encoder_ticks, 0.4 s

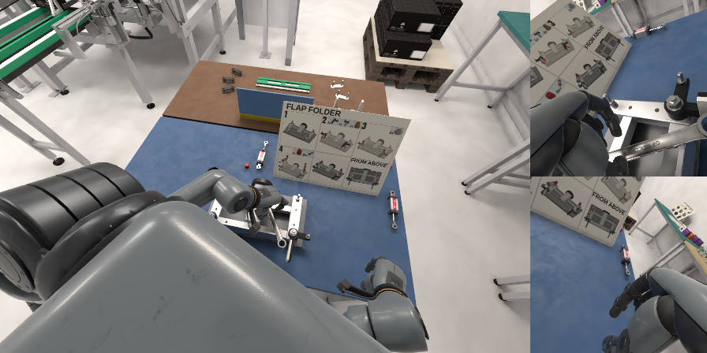R joints -33 28 -43 134 -30 -66 51, 322 -144 128, 0 -1 -100, 100 -8 0, 12, tips 17 27 124, 25 66 125, 6 44 74, -13 40 67. L joints -33 32 -7 125 -148 50 172, 336 184 91, -3 -4 -100, -95 32 1, 13, tips 17 -26 107, 26 -66 108, 6 -44 75, -13 -40 66. Torso joints 854. Base. Head 36 58. Camera 106 39 745, 43 31 -85, 59 -81 0
1677,2370,1558,3568,1709,1301,2629,12,17,27,124,25,66,125,6,44,74,-13,40,67,1667,2410,1974,3466,369,2613,4005,13,17,-26,107,26,-66,108,6,-44,75,-13,-40,66,854,0,0,2048,2456,2708

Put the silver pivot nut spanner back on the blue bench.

1677,2370,1558,3569,1709,1301,2629,12,17,27,124,25,66,124,6,44,74,-13,40,66,1659,2377,1973,3447,363,2597,3965,12,17,-26,107,25,-66,109,6,-44,75,-13,-40,66,854,0,0,2048,2456,2708
